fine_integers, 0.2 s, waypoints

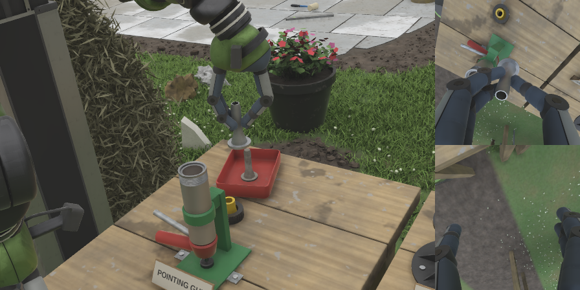R 611 -400 225, 8 -2 -100, 98 -20 8, 126, tips 0 -75 146, 12 74 147, -12 74 147. L 566 21 284, -9 -5 -99, 87 48 -10, 4, tips 0 11 145, 12 -11 146, -12 -8 146. Camera 1039 -525 640, -61 63 -48, 75 65 -11
61129,-39972,22485,23798,19438,738,12610,0,-7484,14559,1152,7362,14675,-1151,7362,14675,56573,2082,28395,-15644,-26630,1414,364,0,1110,14483,1152,-1134,14637,-1151,-794,14635

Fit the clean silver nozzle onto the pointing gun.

61161,-39958,22476,23788,19432,728,12610,0,-7483,14560,1152,7361,14675,-1151,7361,14675,55739,1872,29238,-15577,-26627,1449,0,0,-53,13979,1152,55,14137,-1151,128,14238
